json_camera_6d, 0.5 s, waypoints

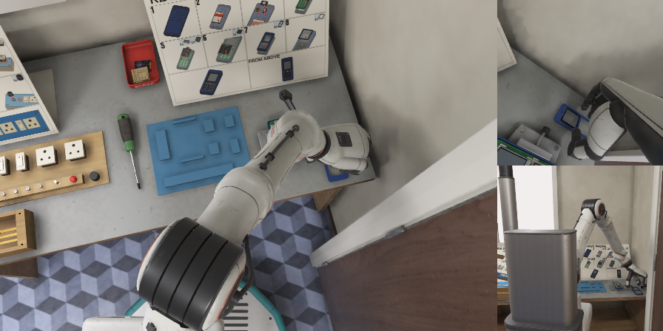R 215 -28 1088, 1 29 96, 98 -21 5, 31, tips 23 30 157, 23 102 159, 9 62 105, -14 57 94, -30 55 84. Camera 1054, -1 -29 -96
{"arm": {"position": [0.215, -0.028, 1.088], "rotation": [-0.212, -0.934, 0.287, 0.977, -0.205, 0.054], "gripper": 0.031, "thumb": [0.023, 0.030, 0.157], "index": [0.023, 0.102, 0.159], "middle": [0.009, 0.062, 0.105], "ring": [-0.014, 0.057, 0.094], "little": [-0.030, 0.055, 0.084]}}

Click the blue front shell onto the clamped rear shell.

{"arm": {"position": [0.214, -0.024, 1.101], "rotation": [-0.212, -0.934, 0.287, 0.977, -0.205, 0.053], "gripper": 0.031, "thumb": [0.023, 0.030, 0.157], "index": [0.023, 0.103, 0.159], "middle": [0.009, 0.062, 0.104], "ring": [-0.014, 0.057, 0.094], "little": [-0.030, 0.056, 0.084]}}
